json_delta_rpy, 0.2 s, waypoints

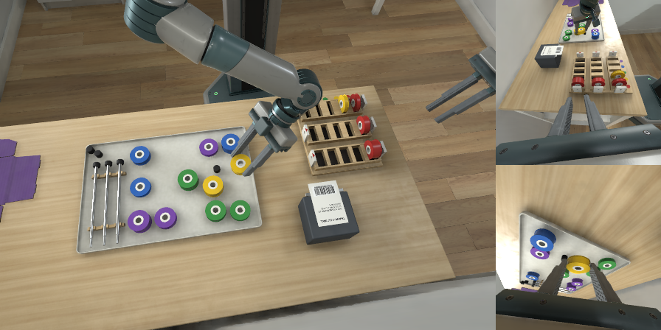R 680 -198 72, 20 -58 -79, 95 32 1, 55. L 682 314 166, 9 -66 -74, -99 -12 0, 28. Base. Camera 1021 -265 786, -42 10 -90, 20 98 2

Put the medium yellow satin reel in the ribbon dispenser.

{"right": {"position": {"x": -11.4, "y": 53.6, "z": 33.6}, "rotation": {"roll": 13.7, "pitch": 2.1, "yaw": -2.3}, "grip": 0.35}, "left": {"position": {"x": 0.1, "y": 0.0, "z": -0.1}}}
